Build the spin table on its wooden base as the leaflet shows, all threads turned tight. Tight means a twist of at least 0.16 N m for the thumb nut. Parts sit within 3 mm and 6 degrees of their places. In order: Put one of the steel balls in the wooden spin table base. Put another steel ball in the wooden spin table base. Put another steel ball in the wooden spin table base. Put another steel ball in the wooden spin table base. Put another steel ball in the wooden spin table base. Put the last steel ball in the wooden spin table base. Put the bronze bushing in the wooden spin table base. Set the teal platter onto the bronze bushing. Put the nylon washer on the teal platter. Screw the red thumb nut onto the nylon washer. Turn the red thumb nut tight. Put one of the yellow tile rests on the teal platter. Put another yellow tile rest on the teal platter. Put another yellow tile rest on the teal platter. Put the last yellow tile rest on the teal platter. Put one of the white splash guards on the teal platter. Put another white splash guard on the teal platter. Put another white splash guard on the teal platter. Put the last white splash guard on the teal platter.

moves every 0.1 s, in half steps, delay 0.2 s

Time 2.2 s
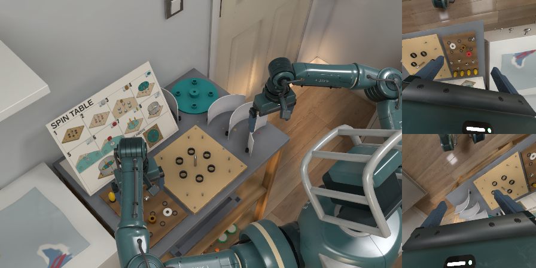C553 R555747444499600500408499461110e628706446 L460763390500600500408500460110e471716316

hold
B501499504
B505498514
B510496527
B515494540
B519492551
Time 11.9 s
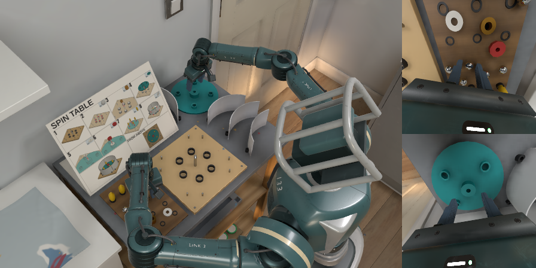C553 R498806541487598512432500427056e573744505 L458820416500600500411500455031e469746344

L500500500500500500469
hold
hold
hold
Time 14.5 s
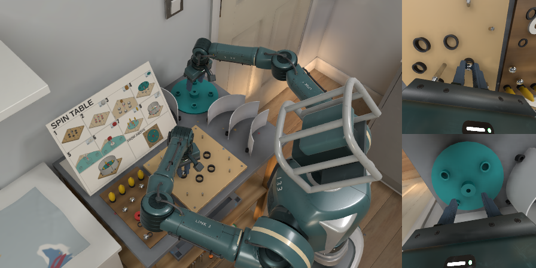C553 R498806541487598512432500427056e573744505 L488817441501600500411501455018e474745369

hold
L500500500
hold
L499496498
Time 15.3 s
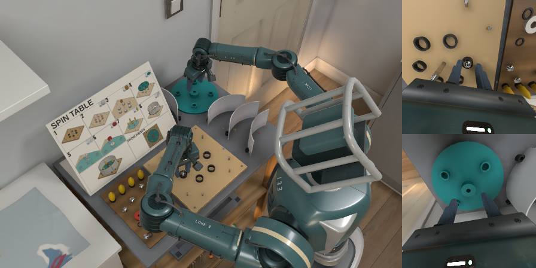C553 R498806541487598512432500427056e573744505 L487815440501600500411501455031e474745368

L420500451e485494446
L426504454
L444506464
L464510476
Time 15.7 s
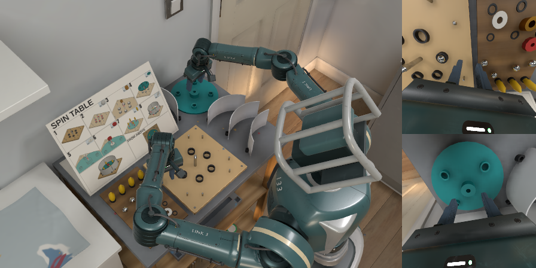C553 R498806541487599512432500427056e573744505 L472813430501600500411501455031e471743358

L482506490
hold
hold
hold
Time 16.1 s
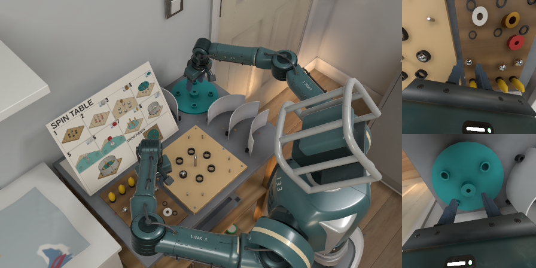C553 R498806541487598512432500427056e573744505 L465814426501600500411501455031e470744352

hold
L500514500
L501528502
L501530502
L500522500
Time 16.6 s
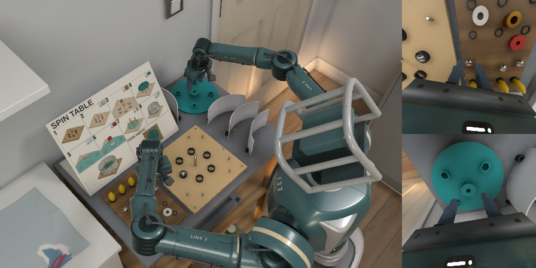C553 R498806541487598512431500427056e573744505 L465816426501600500411501455031e470744353

L500514500
hold
hold
L499498498500500500469
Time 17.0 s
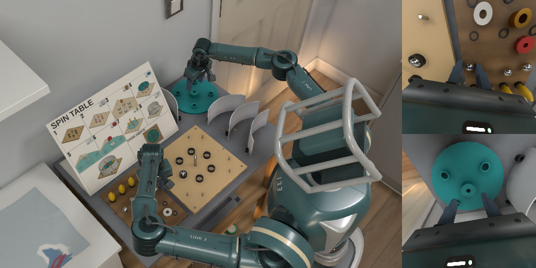C553 R498806541487598512432500427056e573744505 L465821426501600500411501455031e470747353

hold
L500500500
hold
hold
hold
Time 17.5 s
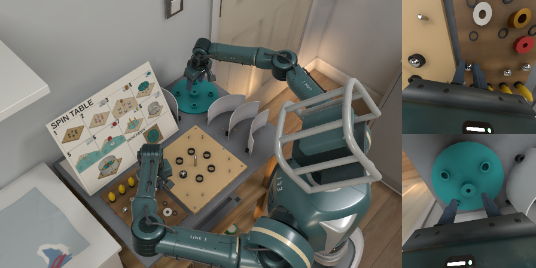C553 R498806541487598512432500427056e573744505 L465820426501600500411501455019e470747353

L501498502
L504482507
L510464515
L526462538e508480535
L541472562e515484559
